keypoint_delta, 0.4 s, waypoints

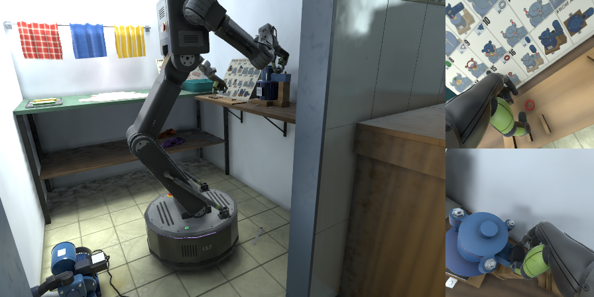R 310 69 1555, 0 100 1, 87 -1 48, 18, tips 14 24 124, 15 68 126, 7 45 63, -10 43 56, -22 42 51. L -26 235 1907, -1 100 0, -86 0 -51, 23, tips 16 -21 106, 17 -73 107, 6 -44 74, -10 -41 66, -21 -39 60. Base. Camera 1027, -1 32 95, 100 3 0

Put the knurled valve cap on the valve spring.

R497499500512501522491501474t501512497i501488497m500500500r500500500l501499501 L500500500t500500500i500500500m500500500r500500500l500500500 B500500500
